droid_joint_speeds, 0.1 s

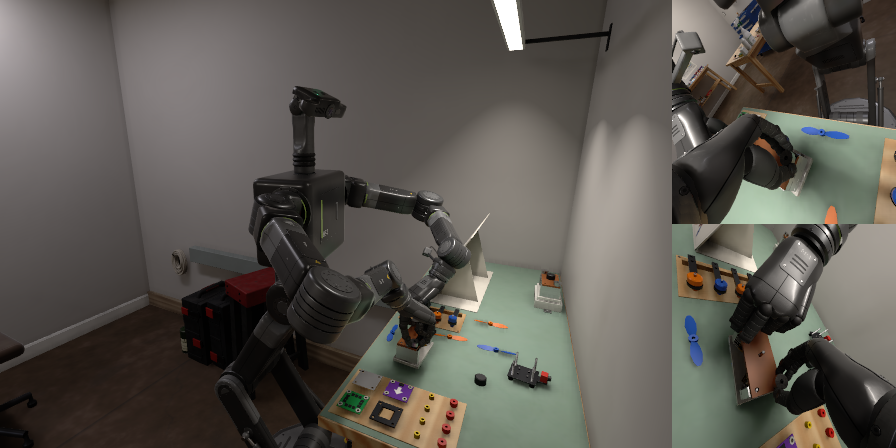R joints 74 48 -104 131 31 -58 64, 340 -87 926, -1 0 -100, 81 59 -1, 16, tips 13 30 124, 23 62 125, 5 62 125, -10 42 56, -22 42 51. L joints 78 27 -99 97 115 -66 -79, 327 25 927, 0 0 -100, 75 66 0, 16, tips 16 -30 125, 24 -61 125, 6 -62 125, -10 -43 56, -22 -41 51. Torso joints 380. Base. Camera 437 -945 1463, -34 91 -25, 94 35 0

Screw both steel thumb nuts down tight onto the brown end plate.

[-0.30, -0.69, 0.21, -0.04, -0.17, -1.82, 1.78, 0.98, 0.000, 0.000, 0.000, 0.000, 0.000, 0.000, 0.000, 0.000, 0.000, 0.000, 0.000, 0.000, 0.000, 0.000, 0.000, 0.13, -0.61, -0.16, -0.49, 0.02, -1.01, -1.52, 0.99, 0.000, 0.000, 0.000, 0.000, 0.000, 0.000, 0.000, 0.000, 0.000, 0.000, 0.000, 0.000, 0.000, 0.000, 0.000, -0.004, 0.000, 0.000, 0.00]
